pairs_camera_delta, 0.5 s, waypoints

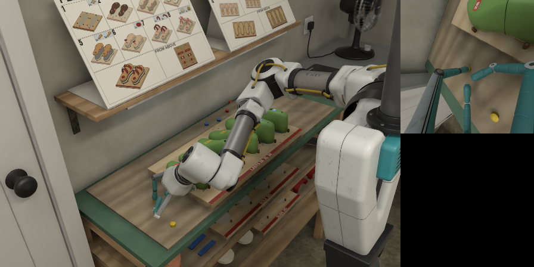R -134 196 1148, -45 44 78, 59 80 -10, 9, tips 0 0 200, 14 8 146, -14 8 146. Base. Camera 785, -5 -85 -53

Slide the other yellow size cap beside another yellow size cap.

position x=+68 y=+33 z=-51 rotation rx=-0.2 ry=+0.4 rz=-0.4 grip=+3 thumb thumb_x=+0 thumb_y=+5 thumb_z=-2 index index_x=+0 index_y=+0 index_z=+0 middle middle_x=+0 middle_y=+0 middle_z=+0 | base forward=+0 left=+0 turn_left=+0.0
